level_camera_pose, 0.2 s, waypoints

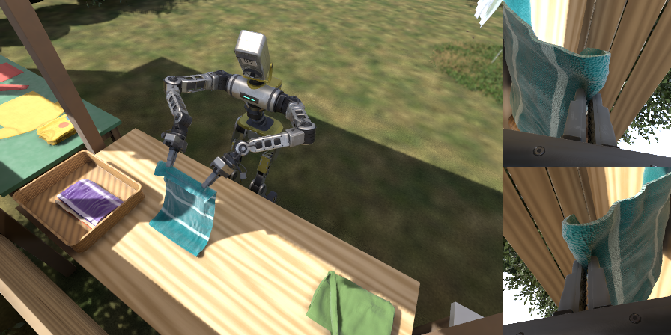R -303 819 712, -19 49 -85, 27 86 43, 4. L -139 819 609, -66 49 -57, -27 -86 -43, 5. Base. Camera 1936, 4 75 66, 100 -6 0
R424705428481549415527586543004 L465705402434549443473414457005 B500500500

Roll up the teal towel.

R427709432483554417530583548005 L468709406436554446470417452005
